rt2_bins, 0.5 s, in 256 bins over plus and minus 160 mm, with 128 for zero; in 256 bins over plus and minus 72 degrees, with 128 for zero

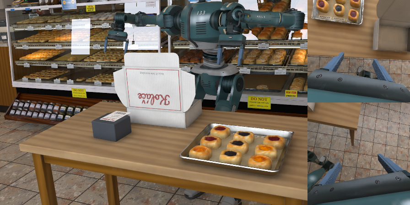R 374 -395 237, 42 10 -90, 62 -76 20, 110. L 371 400 235, 37 7 -93, 17 -99 0, 86. Base. Camera 1695 1290 559, -66 -69 -29, -71 70 -8

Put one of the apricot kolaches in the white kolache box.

0 128 128 128 128 128 128 0 128 128 128 128 128 128 56 153 162 127
